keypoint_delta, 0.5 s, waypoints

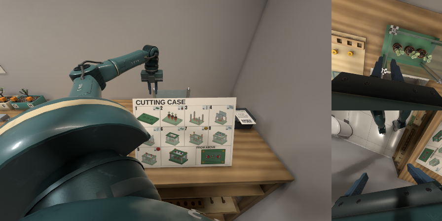R 315 157 -4, 0 100 0, -61 0 80, 110. L -71 362 627, 0 100 1, 100 0 3, 22. Base. Head 53 38. Camera 541, 0 62 78, 100 0 0

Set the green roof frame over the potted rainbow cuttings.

L500484500500501500500501500 B500500500
